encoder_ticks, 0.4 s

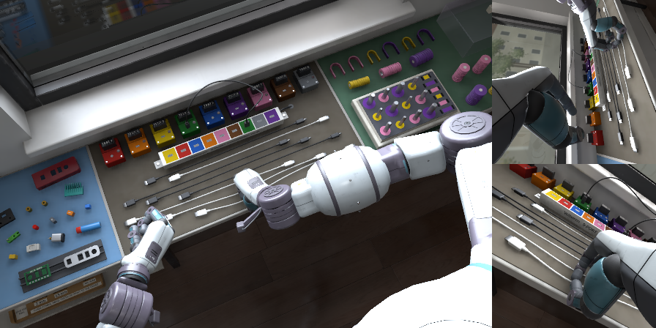R joints 66 36 -98 115 15 -74 95, 524 -2 0, -1 6 -100, 100 3 -1, 0, tips 24 49 134, 28 65 136, 9 54 93. L joints -8 58 -8 137 21 -35 -23, 512 272 183, 73 21 -66, -40 90 -16, 13, tips 21 -34 154, 23 -82 155, 9 -54 93. Torso joints 557. Base. Camera 148 151 1299, 34 -14 -93, -39 -92 0
2797,2458,928,3360,2217,1209,3125,0,24,49,134,28,65,136,9,54,93,1960,2711,1956,3604,2290,1652,1789,13,21,-34,154,23,-82,155,9,-54,93,557,0,0,2048

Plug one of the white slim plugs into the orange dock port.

2798,2460,931,3364,2220,1206,3123,0,25,58,129,30,58,131,9,53,89,1960,2711,1956,3605,2290,1652,1789,13,22,-35,154,23,-81,155,9,-54,93,557,0,0,2048
